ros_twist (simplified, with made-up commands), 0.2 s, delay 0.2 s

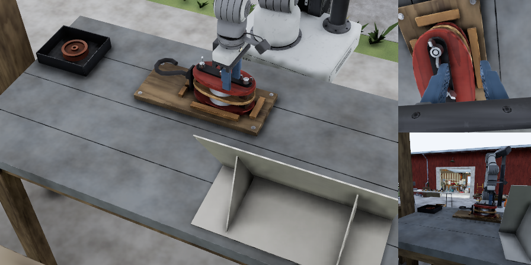R 473 75 956, 0 0 -100, 100 2 0, 39. Base. Camera 1413 615 1932, -56 -39 -73, -53 84 -4

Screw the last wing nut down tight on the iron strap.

twist: {linear: {x: -0.035, y: 0.074, z: -0.001}, angular: {x: 0.00, y: 0.00, z: 0.00}}
gripper: {position: 0.040}
cmd_vel: {linear: {x: 0.000, y: 0.000}, angular: {z: 0.00}}
